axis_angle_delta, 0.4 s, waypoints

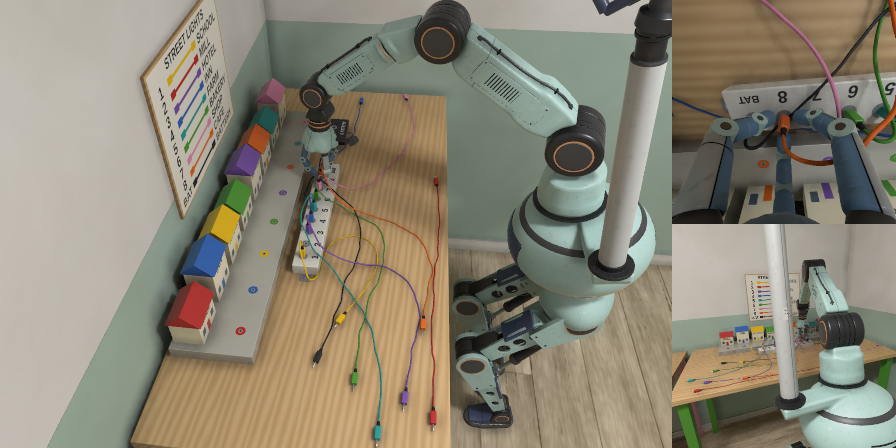R 553 -129 816, 1 0 -100, 57 82 0, 24, tips 0 -20 147, 18 10 148, -17 10 147. Base. Camera 329 1078 1790, 11 -71 -69, -99 -13 -2

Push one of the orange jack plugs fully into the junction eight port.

position: 0.0 0.0 0.0; gripper: 0.0; thumb: 0.0 0.9 0.0; index: -0.9 -0.5 -0.1; middle: 0.8 -0.4 0.0
base: 0.0 0.0 0.0
